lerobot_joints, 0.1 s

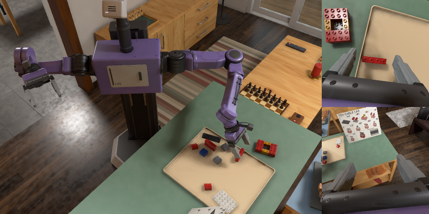R joints 146 100 83 130 87 84 -22, 410 -296 1198, 73 48 -48, 58 -81 7, 94. L joints 96 97 76 115 29 87 51, 455 545 859, 33 41 -85, 78 -62 0, 84. Torso joints 673. Camera 1225 213 2033, -67 -4 -74, 0 100 -5
{"right_j1.pos": 146.2, "right_j2.pos": 100.3, "right_j3.pos": 82.9, "right_j4.pos": 130.2, "right_j5.pos": 86.7, "right_j6.pos": 84.1, "right_j7.pos": -22.1, "right_grip.pos": 100, "left_j1.pos": 95.9, "left_j2.pos": 97.2, "left_j3.pos": 75.8, "left_j4.pos": 115.4, "left_j5.pos": 29.2, "left_j6.pos": 87.4, "left_j7.pos": 50.9, "left_grip.pos": 90, "t1.pos": 672.8}

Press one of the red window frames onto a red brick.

{"right_j1.pos": 146.2, "right_j2.pos": 100.3, "right_j3.pos": 82.8, "right_j4.pos": 130.2, "right_j5.pos": 86.7, "right_j6.pos": 84.1, "right_j7.pos": -22.1, "right_grip.pos": 100, "left_j1.pos": 95.3, "left_j2.pos": 95.9, "left_j3.pos": 74.5, "left_j4.pos": 114.7, "left_j5.pos": 28.1, "left_j6.pos": 87.1, "left_j7.pos": 54.4, "left_grip.pos": 90, "t1.pos": 672.7}
